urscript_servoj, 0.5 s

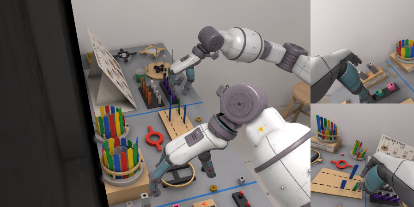R joints 4 83 52 101 84 -70 21, 653 -651 141, 8 16 -98, 98 -21 4, 7, tips 21 38 153, 24 77 155, 9 54 93. L joints 139 16 -67 78 63 -100 55, 858 -54 331, 0 0 -100, -100 0 0, 119, tips 22 14 152, 30 -130 154, 6 -130 154. Torso joints 273. Base. Camera 1068 451 975, -21 -77 -61, -96 27 -1
servoj([0.0776, 1.4506, 0.9157, 1.7626, 1.4662, -1.2304, 0.3690]) # right
rq_move(240) # right
set_thumb([0.021, 0.038, 0.153]) # right
set_index([0.024, 0.077, 0.155]) # right
set_middle([0.009, 0.054, 0.093]) # right
servoj([2.4176, 0.2752, -1.1663, 1.3680, 1.0987, -1.7368, 0.9675]) # left
rq_move(0) # left
set_thumb([0.022, 0.014, 0.152]) # left
set_index([0.030, -0.130, 0.154]) # left
set_middle([0.006, -0.130, 0.154]) # left
set_torso([0.273])
set_base([0.000, 0.000, 0.0000])

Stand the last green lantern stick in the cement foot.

servoj([-0.0087, 1.4261, 0.9477, 1.7810, 1.4508, -1.1785, 0.3681]) # right
rq_move(255) # right
set_thumb([0.022, 0.044, 0.153]) # right
set_index([0.025, 0.069, 0.155]) # right
servoj([2.4189, 0.2752, -1.1656, 1.3674, 1.0991, -1.7374, 0.9671]) # left
set_base([0.000, 0.000, -0.0001])
